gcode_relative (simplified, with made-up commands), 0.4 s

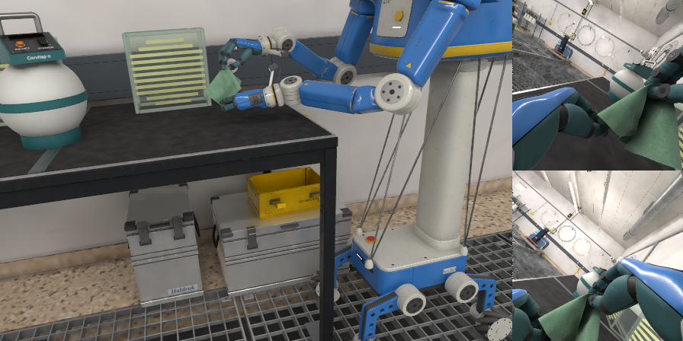R 608 -164 1017, 70 12 -71, 70 11 71, 0, tips 16 42 123, 22 54 125, 5 52 124. L 625 -139 908, 59 -77 -26, -79 -61 0, 0, tips 14 -40 126, 22 -50 126, 3 -47 125. Base. Camera 818 1095 1172, -21 -90 -37, -97 25 -6

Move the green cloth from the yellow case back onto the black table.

T1 G91 G1 X0.0 Y-0.3 Z-0.1
T2 G91 G1 X3.3 Y31.7 Z17.9 A3.5 B2.9 C-3.4 S0.0
